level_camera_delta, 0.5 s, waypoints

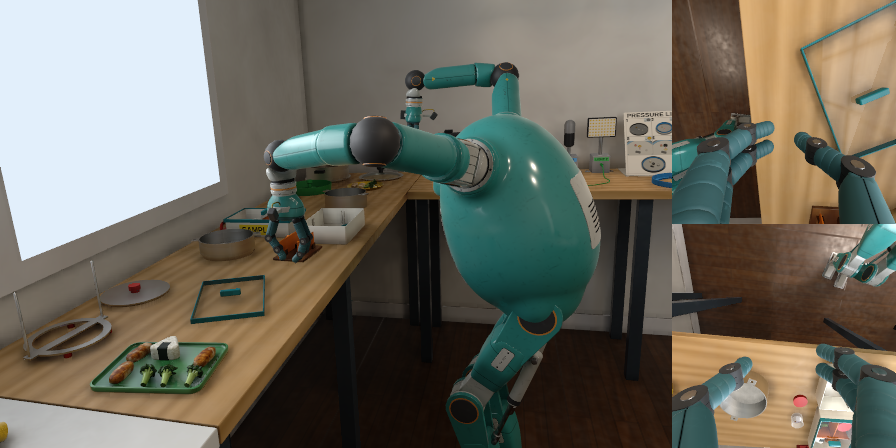R 255 263 1973, -8 100 2, -14 0 -99, 70, tips 0 -44 146, 12 43 147, -12 43 147. L -136 396 1238, 0 100 0, -93 0 36, 21, tips 0 20 145, 12 -19 147, -12 -19 147. Base. Camera 507, -2 26 97, 100 7 0

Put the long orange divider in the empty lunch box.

R500500501500500500501t500500500i500500500m500500500 L500500500500500500501t500500500i500500500m500500500 B564414496
